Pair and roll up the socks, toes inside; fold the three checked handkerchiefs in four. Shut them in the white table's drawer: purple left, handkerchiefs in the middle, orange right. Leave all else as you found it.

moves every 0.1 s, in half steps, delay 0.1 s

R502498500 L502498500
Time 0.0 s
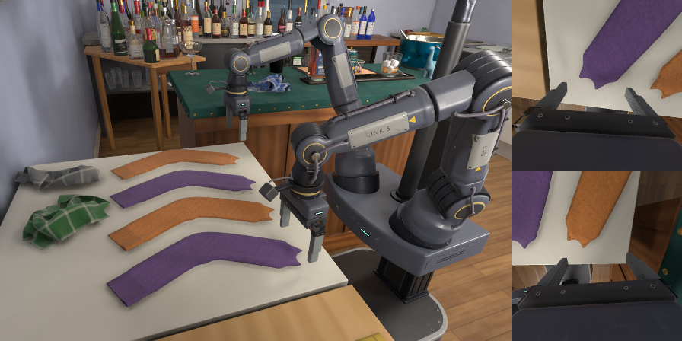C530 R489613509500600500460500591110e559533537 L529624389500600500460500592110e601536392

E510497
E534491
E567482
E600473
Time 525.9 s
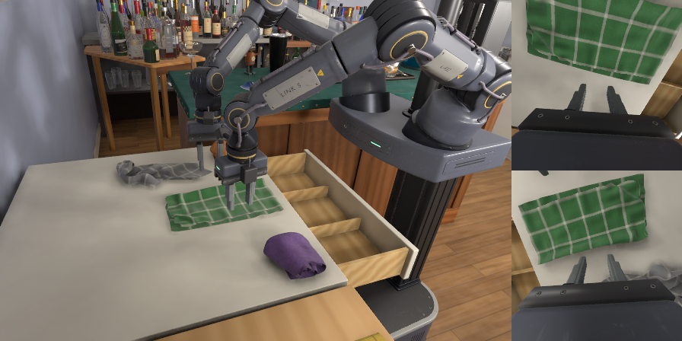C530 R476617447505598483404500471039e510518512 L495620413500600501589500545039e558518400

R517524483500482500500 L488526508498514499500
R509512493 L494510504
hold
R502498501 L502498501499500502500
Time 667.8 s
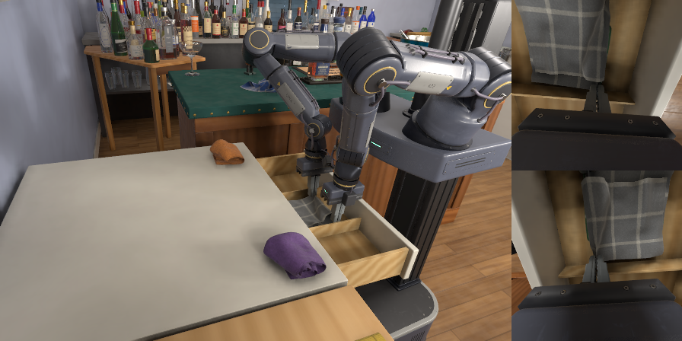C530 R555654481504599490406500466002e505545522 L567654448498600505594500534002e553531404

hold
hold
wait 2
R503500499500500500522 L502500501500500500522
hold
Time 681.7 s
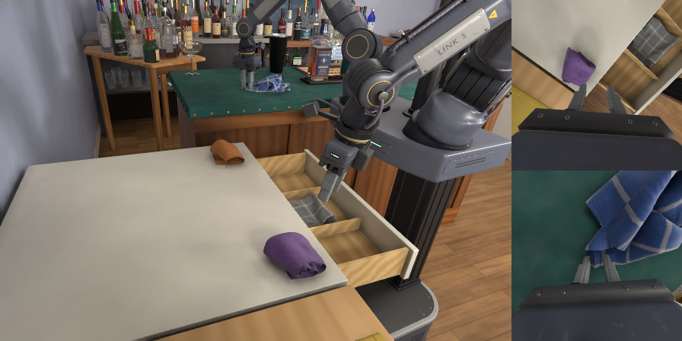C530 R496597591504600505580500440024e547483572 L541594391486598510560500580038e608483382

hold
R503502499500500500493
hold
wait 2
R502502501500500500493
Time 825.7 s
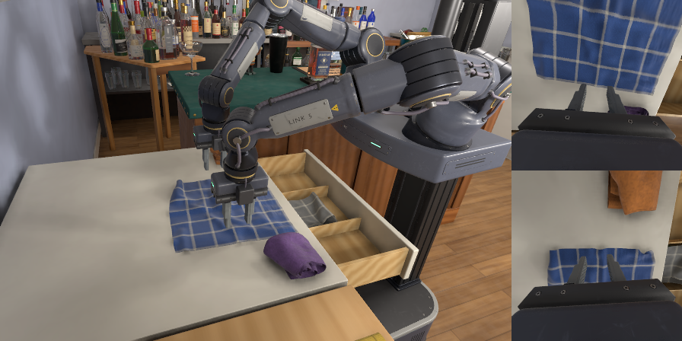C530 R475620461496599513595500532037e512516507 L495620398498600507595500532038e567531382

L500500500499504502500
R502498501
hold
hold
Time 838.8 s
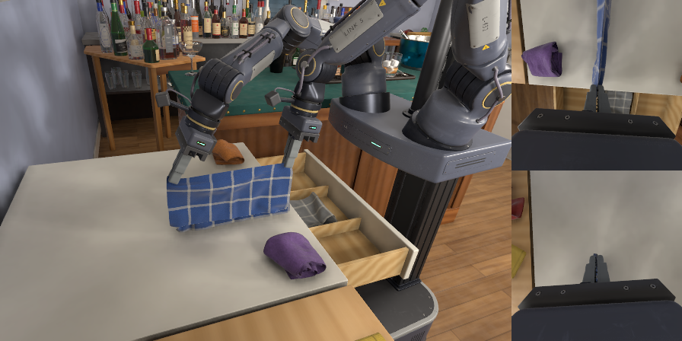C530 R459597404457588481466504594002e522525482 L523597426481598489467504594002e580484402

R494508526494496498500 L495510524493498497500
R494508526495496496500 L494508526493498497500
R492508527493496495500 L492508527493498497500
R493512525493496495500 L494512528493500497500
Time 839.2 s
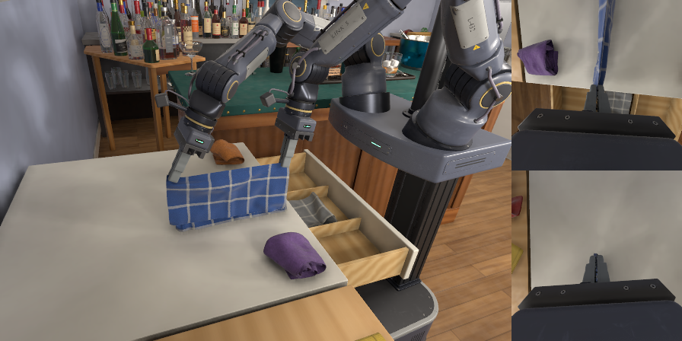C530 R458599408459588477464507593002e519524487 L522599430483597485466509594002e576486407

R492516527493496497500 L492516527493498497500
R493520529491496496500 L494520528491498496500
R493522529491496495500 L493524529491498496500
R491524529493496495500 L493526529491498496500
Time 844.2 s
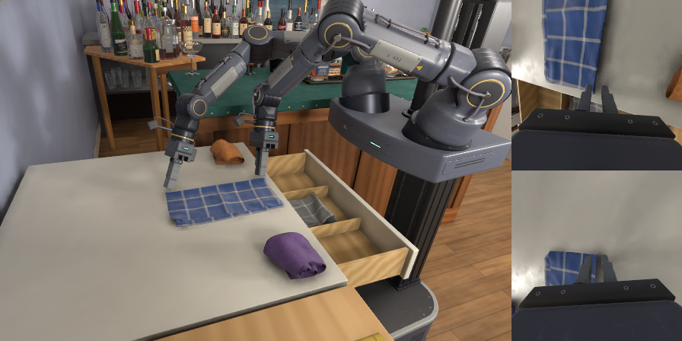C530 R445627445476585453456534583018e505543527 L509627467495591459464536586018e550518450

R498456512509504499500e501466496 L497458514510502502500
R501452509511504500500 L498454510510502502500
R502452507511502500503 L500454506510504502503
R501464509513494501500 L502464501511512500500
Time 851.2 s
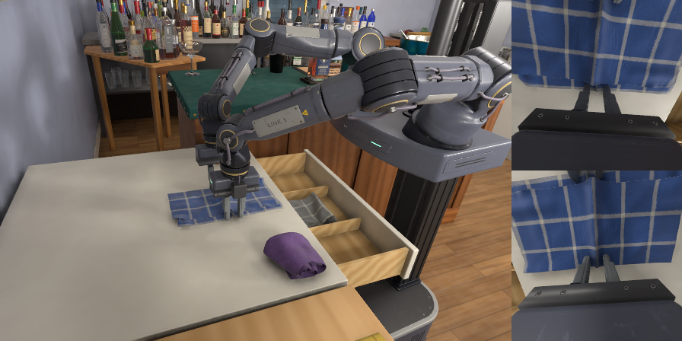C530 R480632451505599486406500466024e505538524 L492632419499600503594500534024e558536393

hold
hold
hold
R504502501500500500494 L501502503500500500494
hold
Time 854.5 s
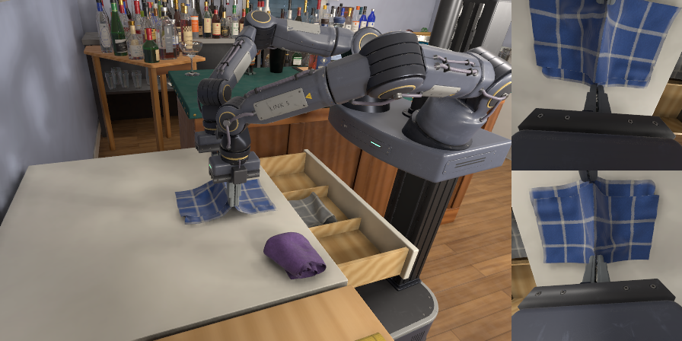C530 R480621451505599485406500465002e505532526 L492621419499600503594500535001e559529393

R502492501
hold
R502498501
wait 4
R501500503
hold
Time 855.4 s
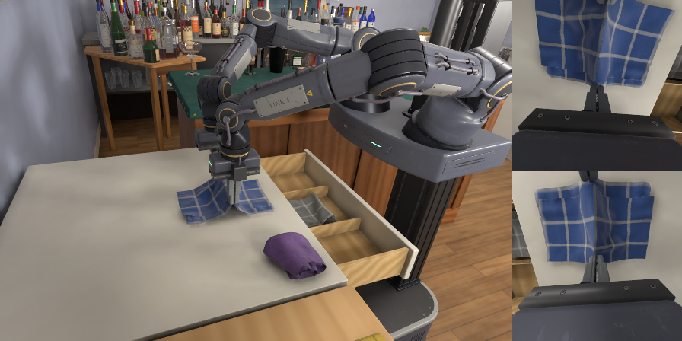C530 R480620451505599485406500465002e505532526 L492620419499600503594500535001e560528393

hold
hold
R503484499 L502484501
R502470501 L502470501
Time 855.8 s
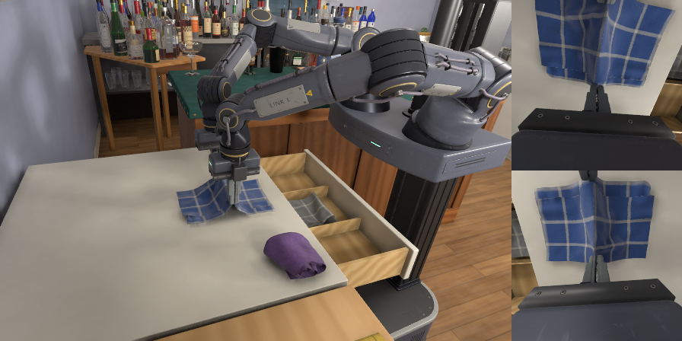C530 R480619451505599486406500465002e505531526 L492619419499600503594500535001e560528393

R504454501 L504456501
R504446500 L504448501
R503442499 L504442501e510478495
R502442501 L504440501
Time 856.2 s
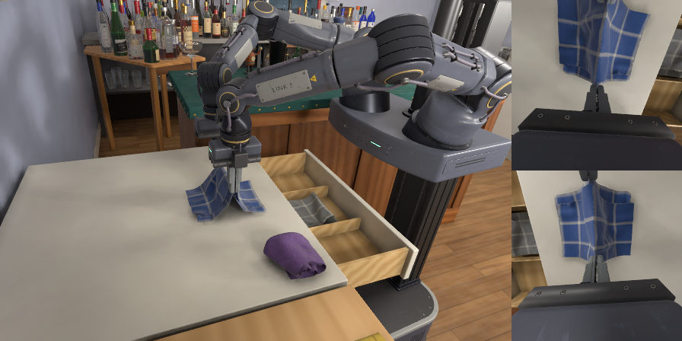C530 R480610451505599485406500465002e506526527 L492610419499600503594500535001e561523392

R504442501 L504442500
R506442502e506478507 L506442502
R515446506e506478511 L513446505
R524454509 L524452509
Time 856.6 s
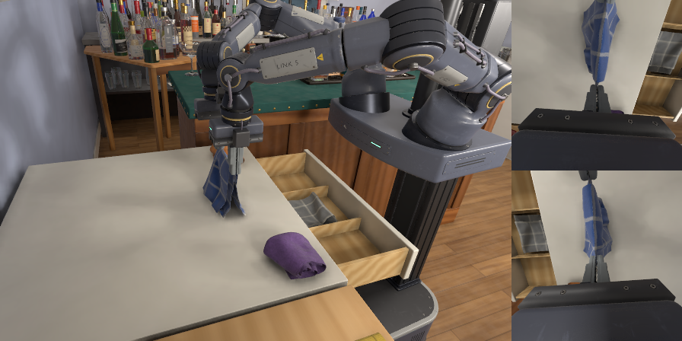C530 R481597452505599485406500465002e508518530 L493597420499600503594500535001e565515392

R536464514502500501500 L536464514502500501500
R547474518 L547474518
R552482520 L551484517502502501500
R555488523503502499500 L554488521
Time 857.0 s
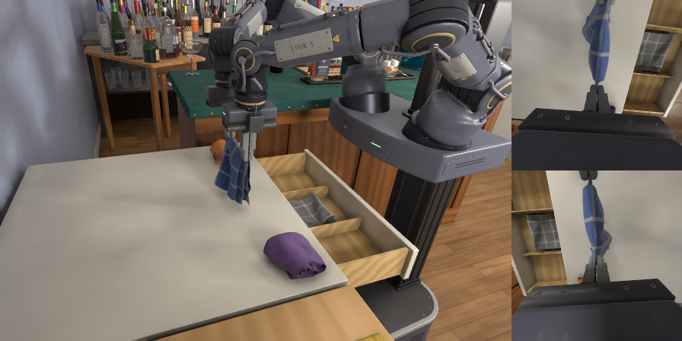C530 R490591455505599486406499465002e511511535 L502591423498600504594501535001e571507389

R555494523e509482521 L553494523
R553498523502500501500e509484521 L553498523
R553500523502500501500e510482519 L553500523
R555500523e511480515 L555500523
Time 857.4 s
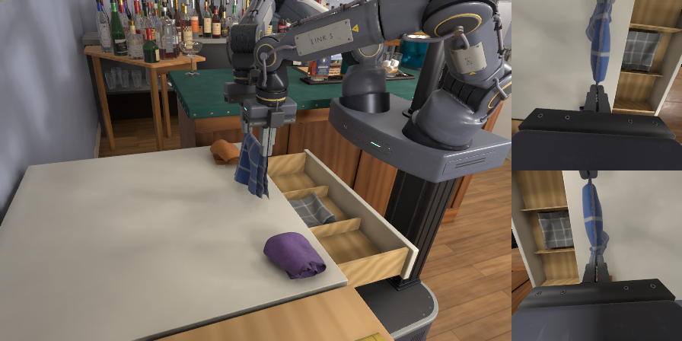C530 R501590460504599488406500465002e514506540 L513590428498600504594501535001e576502387

R553500524502500501500e512480513 L553500523
R553502524504500501500e512482513 L552500522
R553502523 L552500522
R553502523 L553504523e515490493
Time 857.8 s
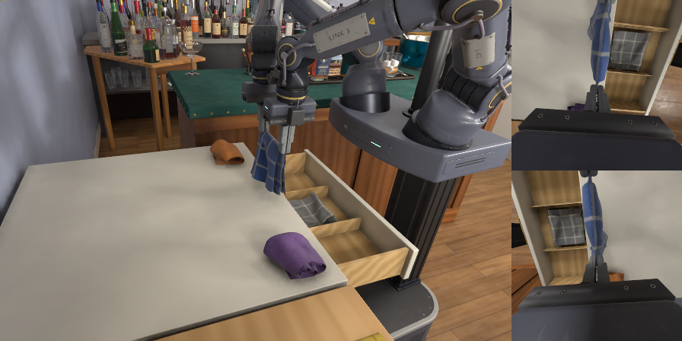C530 R511591464503599490406499465002e516502542 L523591432498600504594501535001e580498387

R552510522 L552512522e511494494
R550520519 L550520519503502499500
R541532516503500499500 L541530516
R532540510 L532540512500500500500
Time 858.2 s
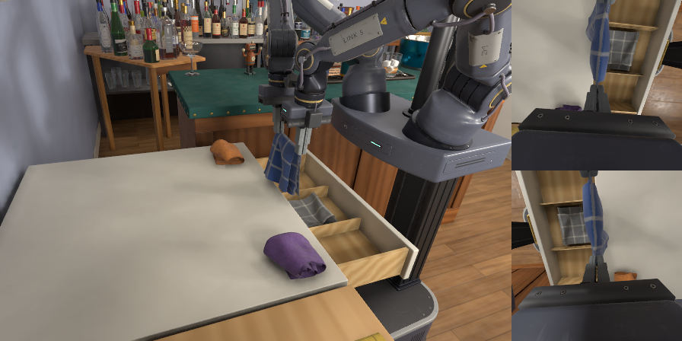C530 R523595469504599490406500465002e518499543 L535595437498600505594500534001e582496386

R519548505500500500500 L521550508
R507552503 L509552504
R502554501 L502554501
R502554501e478538485 L501554498
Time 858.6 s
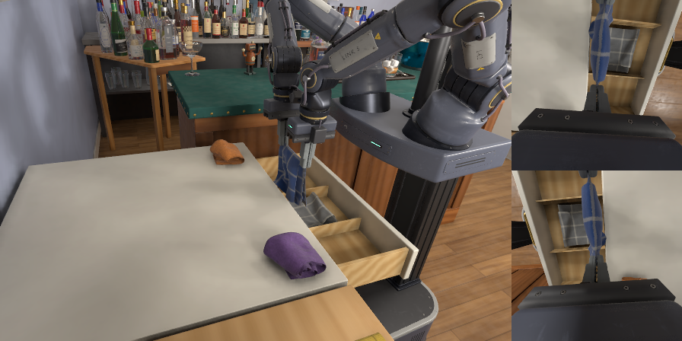C530 R525607470504599490406500465002e515504540 L537606438498600505594500534001e577501387

R502542501 L503542499
R502530501 L502528501
R502514501 L502514501
hold
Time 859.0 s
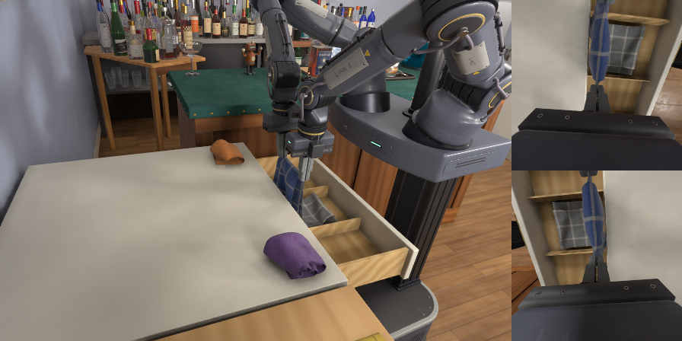C530 R525614470504599490406500465002e512509538 L537614438498600505594500534001e574504387

hold
hold
hold
hold
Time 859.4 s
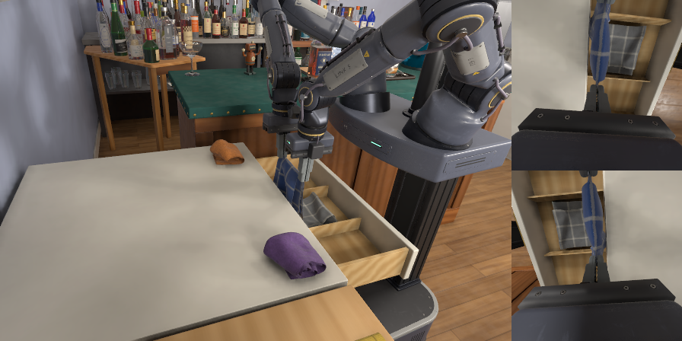C530 R525614470504599490406500465002e512509538 L537614438498600505594500534001e574504387

hold
hold
hold
hold
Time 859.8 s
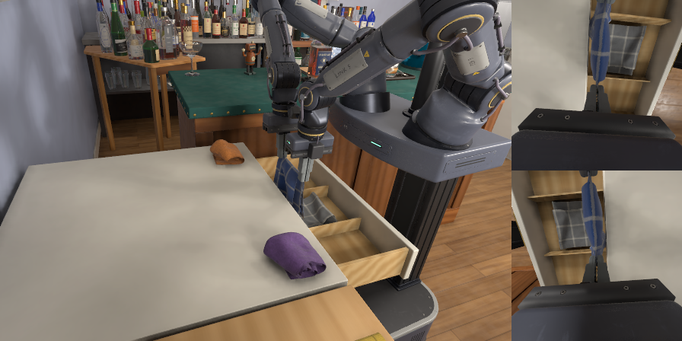C530 R525614470504599490406500465002e512509538 L537614438498600505594500534001e574504387

hold
hold
hold
hold
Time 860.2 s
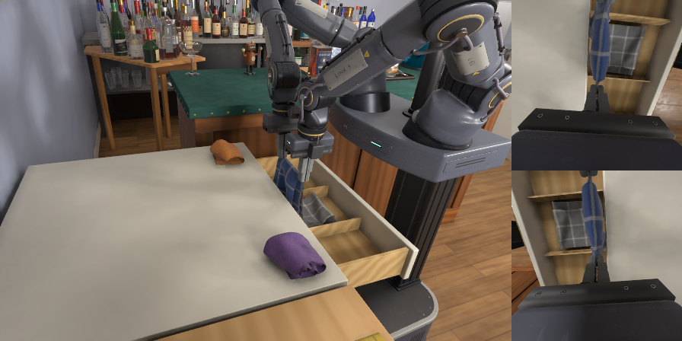C530 R525614470504599490406500465002e512509538 L537614438498600505594500534001e574504387

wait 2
R498506499 L498506499
R496514499 L496514499
R494522498 L494522498
R496526499 L496526499e489524496
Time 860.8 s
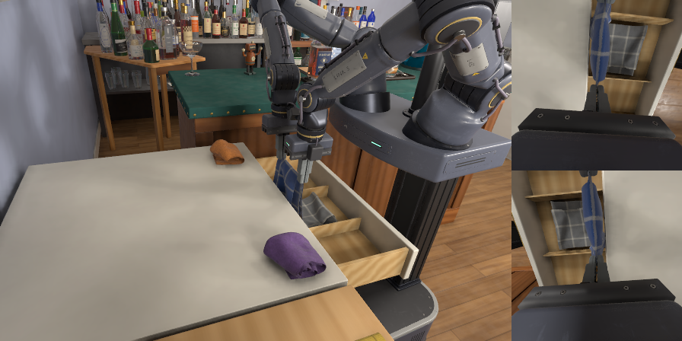C530 R524616469504599490406500466002e511511537 L536616437498600505594500534001e573507387

R498526499 L498526499
R500524500 L500524500
R504522501 L504522501
R509522504 L511522504
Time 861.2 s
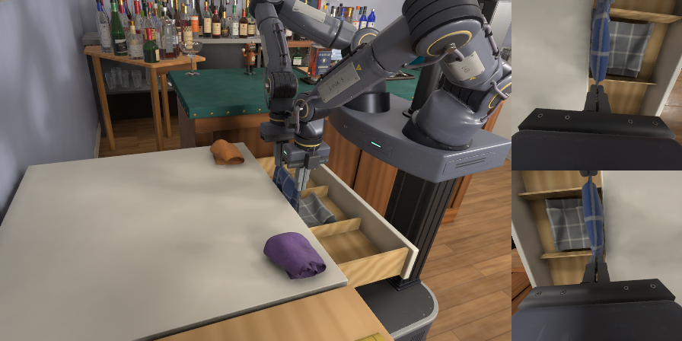C530 R524621469504599490406500465002e510515535 L535621437498600505594500534001e570511387

R517520506 L519520507
R523516507 L522516509
R529512509 L526512510
R532510512e497510497 L530510511
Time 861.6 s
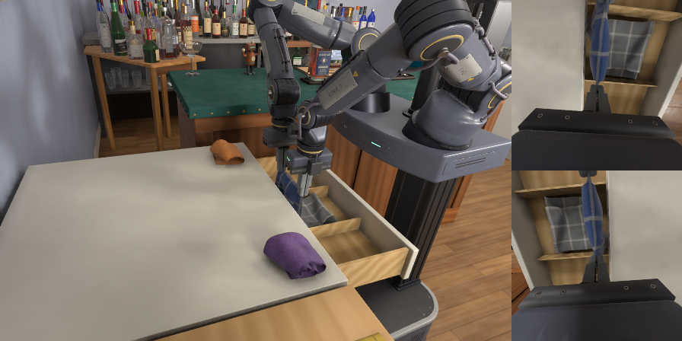C530 R527626470504599490406500465002e509516533 L539626438498600505594500534001e569512388

R530510511 L532512510
R530514511 L532514512
R531518510 L530518511
R530524511 L529522509
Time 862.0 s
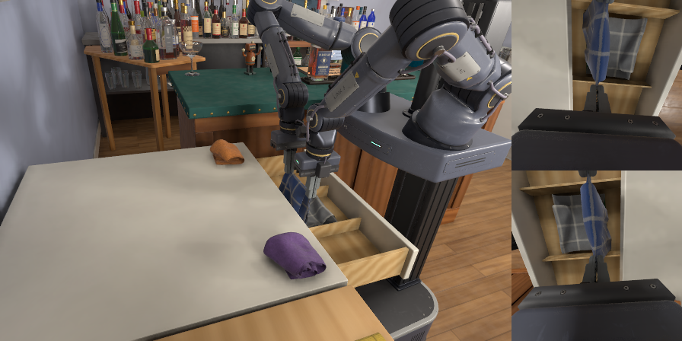C530 R533629473504599490406500465002e508519532 L545629441498600505594500534001e567512390

R528526511 L526524510e489522502
R524524509 L526526510
R527526508 L527526508
R527524508 L527524508
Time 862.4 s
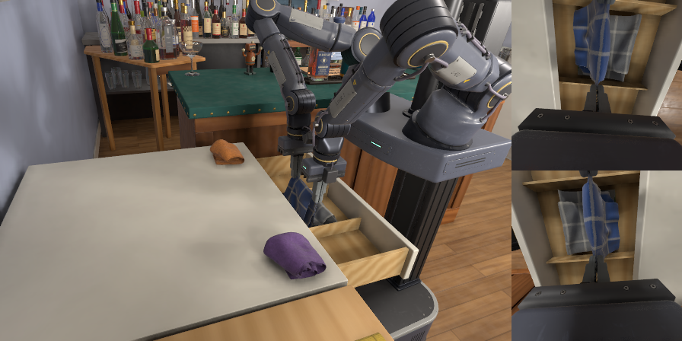C530 R539634475504599490406500466002e507524530 L551634443498600505594500534001e564517391

R528524511 L526524510
R525526512 L528526511
R526526510 L528526511
R526524510 L526524510
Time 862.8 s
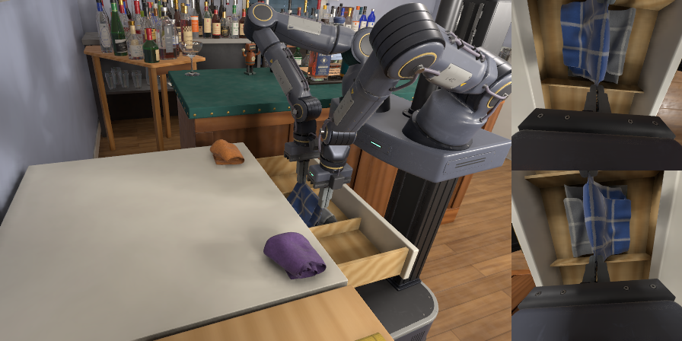C530 R544640477504599490406500466002e505531528 L556640445498600505594500534001e561522392

R528524511 L527524508
R528524511 L529524509
R526524510 L526524510
R524522509 L522522509
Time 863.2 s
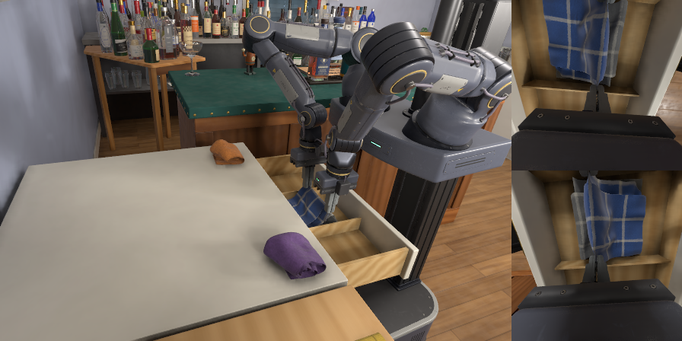C530 R550645479504599490406500466002e505539527 L562645447498600505594500534001e560530392

R522520509 L523520507
R521518506 L523518507
R519514505 L519514507
R513510505 L513510505
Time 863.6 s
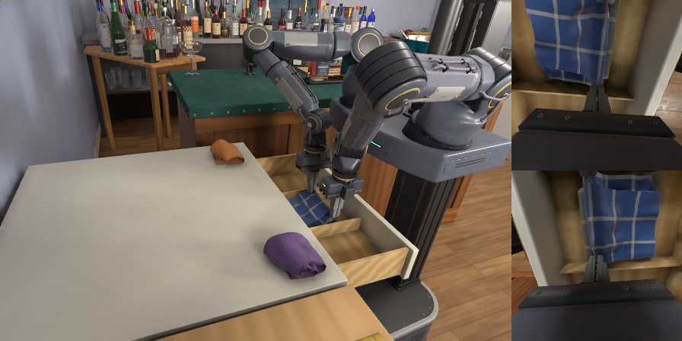C530 R554650480504599490406500465002e505546527 L566650448498600505594500534001e559536392

hold
hold
R502500501
L502500501
R502500501500500500522 L502500501500500500523
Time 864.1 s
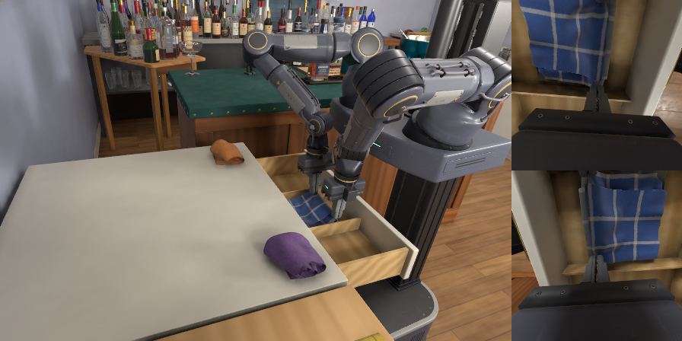C530 R556651481504599490406500465002e505547527 L567651449498600505594500534001e559537392

R502498501
hold
hold
hold
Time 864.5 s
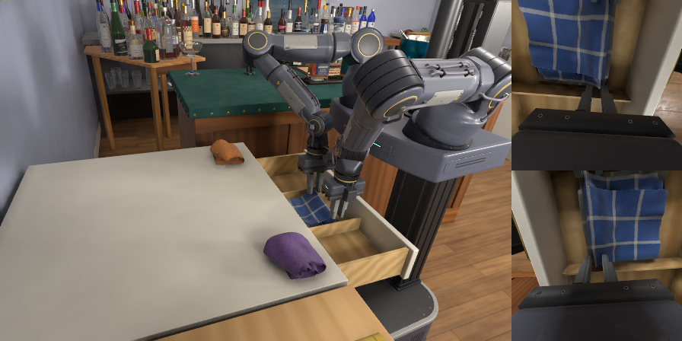C530 R556651481504599490406500466024e505547527 L567651449498600505594500534024e559537392

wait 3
R507498503 L507498503
R513498505 L514498503
R519494507 L519494505
R521488508 L521488508
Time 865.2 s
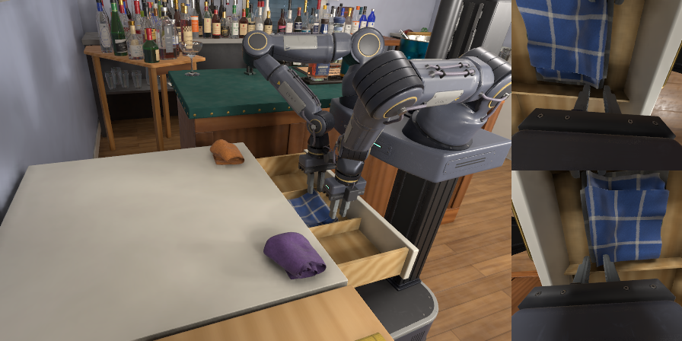C530 R557651482504599490406500466024e505548527 L569651449498600505594500534024e559538391

R515474506 L515474506
R507460503 L507460503
R502452501 L502452501
R496448499 L498448499
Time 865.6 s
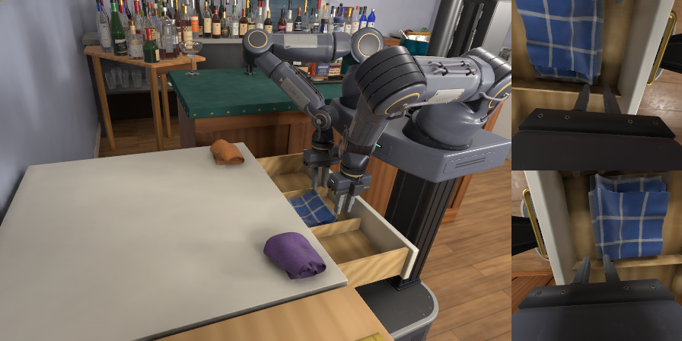C530 R560644482504599490406500466024e505542527 L571644450498600505594500534024e560531391

R484444496e503434514 L486444491
R470438495e507418526 L473438481
R456442496 L463440473
R448446497500500500506 L458446469500500500506
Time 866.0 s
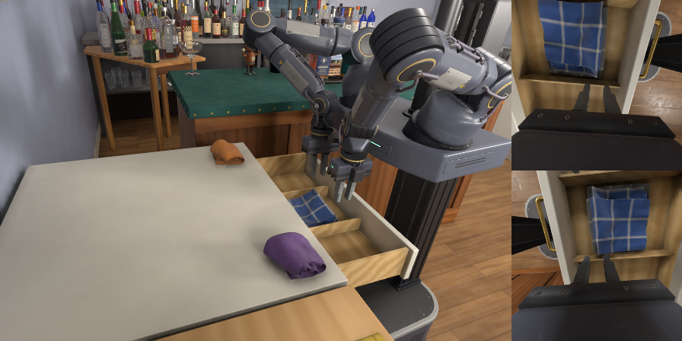C530 R555632482504599490406500465024e506526531 L567632447498600505594500534024e566514391

R442446501 L457446462
R443446504 L461446462
R467466502 L478466474
R489488500 L493488491502500501500
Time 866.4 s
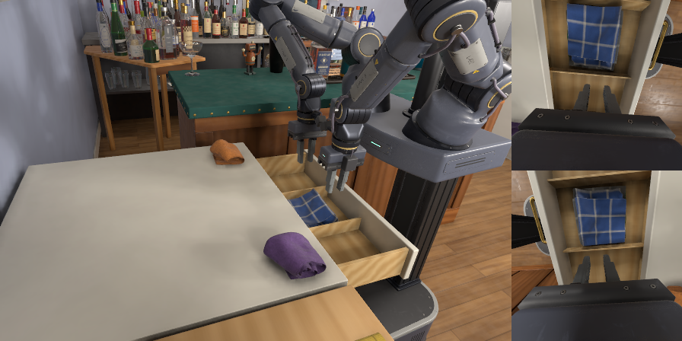C530 R543621482504599490406500465030e512510539 L558621440498600505594500534030e575502388

hold
L502500501
hold
hold
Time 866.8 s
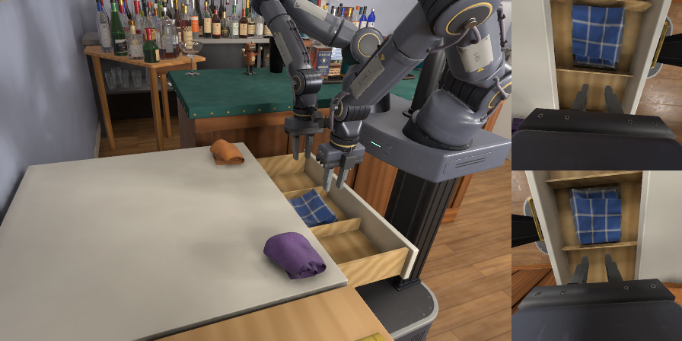C530 R542620482504599490406500465030e512510539 L558620439498600506594500534030e575502388

hold
hold
R502498501
L502502501
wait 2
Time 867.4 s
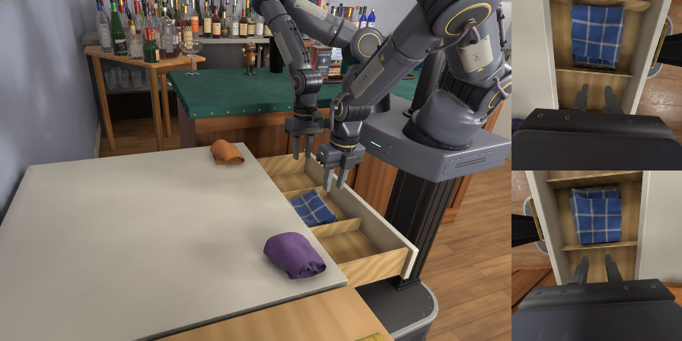C530 R542620482504599490406500465030e512510539 L558621439498600506594500534030e575503388

hold
R473474513502500501513 L491474473500500500512e534484479
R446450524502500501524 L479448443500498500524e567466464
R437442530 L478440429e579462462
R434446533500498500537 L480446428502500501532e577472465
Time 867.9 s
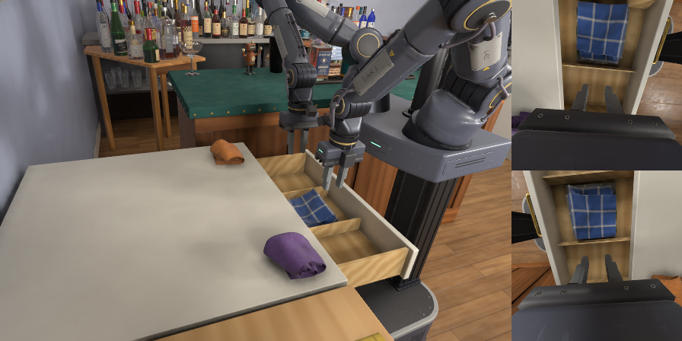C530 R535614485504600491406500465036e518502548 L555614431498600506594500535042e586497382

R431452536 L478454423e570480469
R429460535502498501520 L475460420500498500514e559490473
R427472530 L472470423
R424480525502498501509 L467480423500500500509
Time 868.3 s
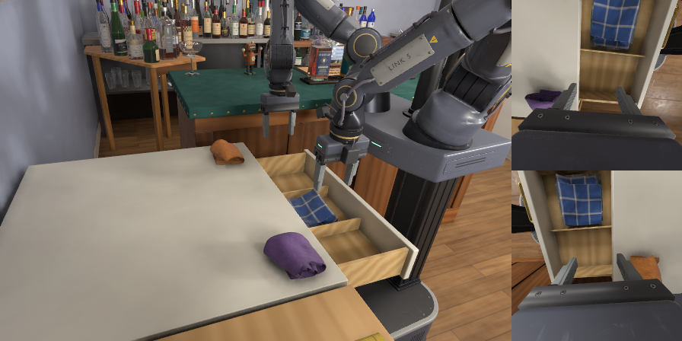C530 R521605492504600492406500465077e524497558 L550605417498600506594500535077e597494377

R423482522e500514522 L463484424
R422484520503500503509e494518515 L462486426497498501509
R425488516 L461488429
R426490515502498501509 L459490429498500499508
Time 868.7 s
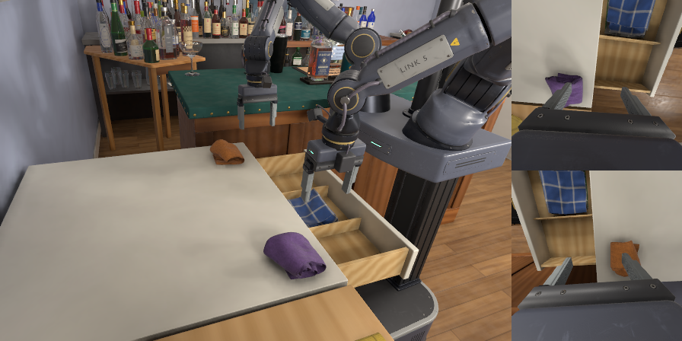C530 R502601497503600493407500464095e524501563 L541601398498600506593500536095e602497372

R425492512502498501500 L459492429498500499500
R426494508501500503504 L459494433498498499504
R441496508503500503500 L467496447
R462498505 L477496465
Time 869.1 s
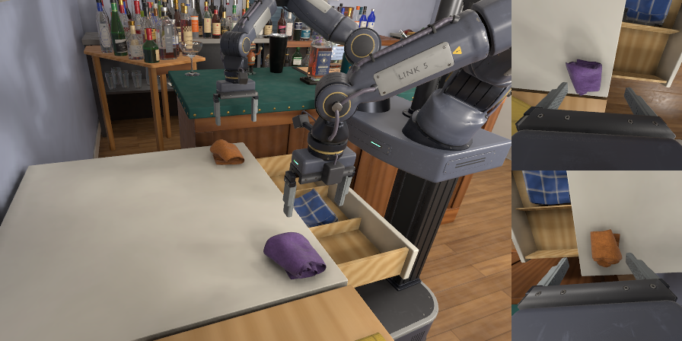C530 R486599500502600494407500463108e521505562 L532600383499600505593499537107e600502370

R480498503 L487498482
hold
L502498501499500502500
hold
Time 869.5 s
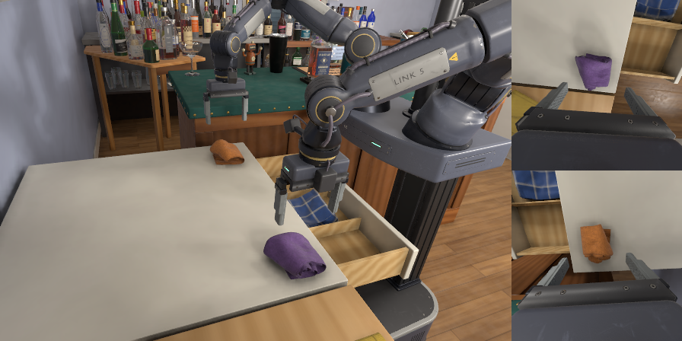C530 R482599500502600495407500463108e520506561 L529600380499600505593499537107e599503370

hold
R503512499500498500500 L500512500500498500500
R503524499500494500500 L500526500498494499500
R503538497500492500500 L500538500498492499500e486526492
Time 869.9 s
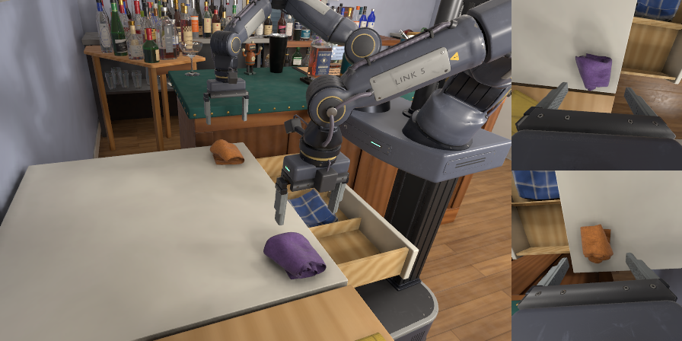C530 R482600500502600495407500463108e520506561 L529600380498600505593500537107e599503370

R505546498502492501500 L501546498498490499500
R507552498502490501500e481536493 L501552498500488500500
R504550500501490503500e482536495 L498550499498488499500
R502544501501492503500 L500544500498492499500
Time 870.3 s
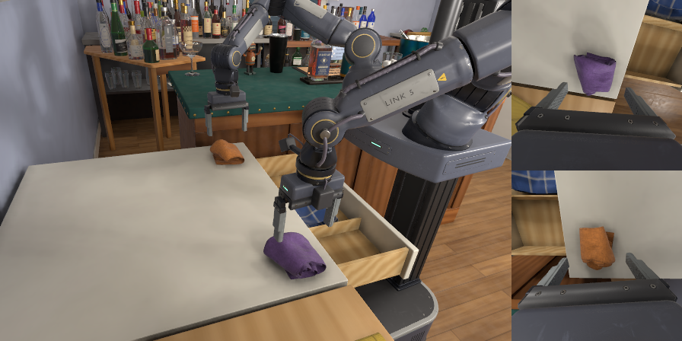C530 R483610499502600496410500457108e517512559 L529610379498600504590500544107e596509368

R503536499 L502536501499496502500
R502532501 L504532500
R502532501500500500500 L504532501
R500530500 L500530500
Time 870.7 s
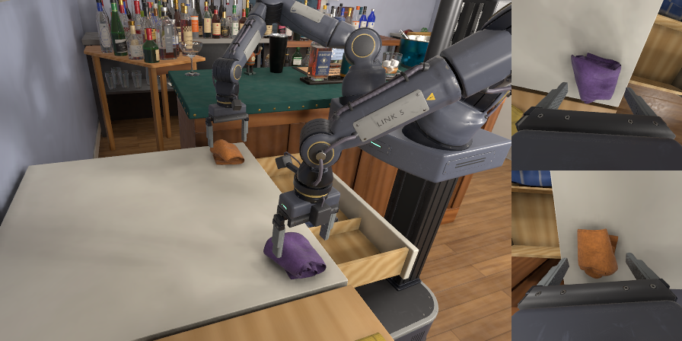C530 R483619499501600497411500453108e514517558 L529619379498600503588500548107e593514368

R501530503 L500532500
R502530501 L502530501
R502530501 L502528501
R502524501 L502522501
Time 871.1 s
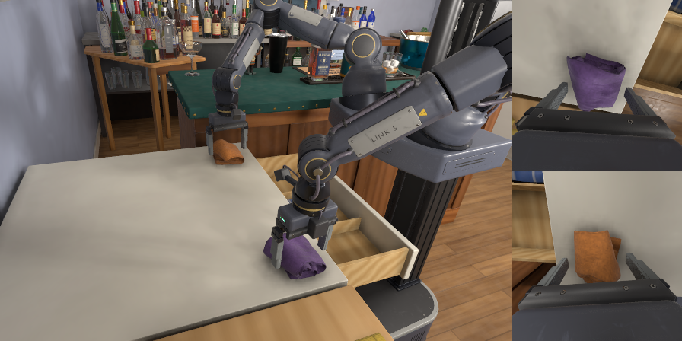C530 R483626499502600497412500453108e512521557 L529626379498600503588500548107e590518367

R502514501 L502516501
R502506501 L502508501
hold
hold
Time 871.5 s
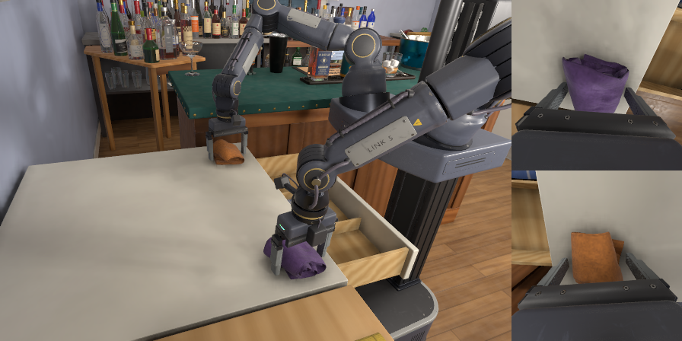C530 R483630499502600497412500453108e511524556 L529630379498600503588500548107e589520367

hold
hold
hold
L502496501
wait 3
